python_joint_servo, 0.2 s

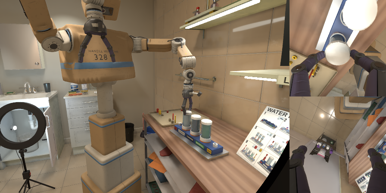R joints 134 27 -95 120 -83 42 94, 294 -187 1301, 0 0 -100, 0 100 0, 126, tips 0 -74 146, 0 74 147. L joints 91 36 -127 83 -54 5 -127, 413 342 969, 0 0 -100, 8 -100 0, 49, tips 0 33 146, 0 -33 146. Torso joints 687. Base. Camera 894 -524 1286, -69 69 -22, 71 70 -2
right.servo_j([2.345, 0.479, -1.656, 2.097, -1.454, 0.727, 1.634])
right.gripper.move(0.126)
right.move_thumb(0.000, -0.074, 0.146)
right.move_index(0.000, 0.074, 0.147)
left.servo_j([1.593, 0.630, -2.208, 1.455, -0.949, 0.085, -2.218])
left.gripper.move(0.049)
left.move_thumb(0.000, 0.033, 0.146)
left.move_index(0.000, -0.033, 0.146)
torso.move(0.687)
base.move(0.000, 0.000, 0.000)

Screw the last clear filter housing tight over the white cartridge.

right.servo_j([2.343, 0.479, -1.655, 2.099, -1.453, 0.726, 1.636])
left.servo_j([1.622, 0.613, -2.271, 1.465, -0.906, 0.108, -2.661])
left.gripper.move(0.035)
left.move_thumb(0.000, 0.019, 0.143)
left.move_index(0.000, -0.014, 0.142)
